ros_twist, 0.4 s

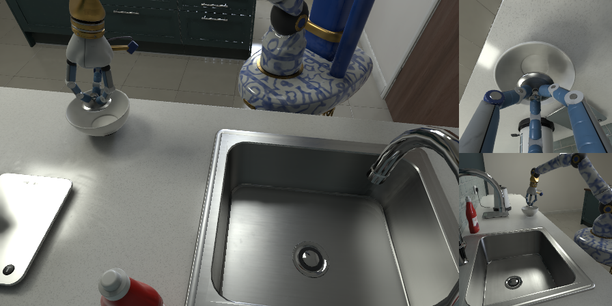R 650 -60 1012, 24 -2 -97, 57 81 12, 15, tips 0 -15 146, 13 8 146, -14 8 146. Camera 754 547 1454, -42 -48 -77, -77 63 3

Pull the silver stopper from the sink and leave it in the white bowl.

twist: {linear: {x: 0.006, y: 0.001, z: -0.111}, angular: {x: 0.00, y: 0.10, z: 0.00}}
gripper: {position: 0.000}
thumb: {thumb_x: 0.000, thumb_y: 0.000, thumb_z: 0.000}
index: {index_x: 0.000, index_y: 0.000, index_z: 0.000}
middle: {middle_x: 0.000, middle_y: 0.000, middle_z: 0.000}
